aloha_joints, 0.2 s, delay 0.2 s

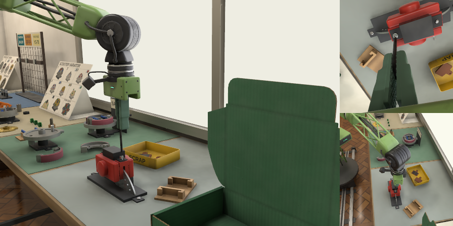R joints 5 47 64 -1 70 -48, 1036 -87 163, -1 -1 -100, -69 72 -1, 4. Torso joints 538. Base. Camera 1286 -922 395, -15 97 -21, 99 15 -2
[0.085, 0.813, 1.108, -0.014, 1.224, -0.844, 0.04, 0.538, 0.000, 0.000, 0.000]

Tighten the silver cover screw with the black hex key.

[0.091, 0.820, 1.093, -0.009, 1.240, -0.194, 0.00, 0.538, 0.000, 0.000, 0.000]
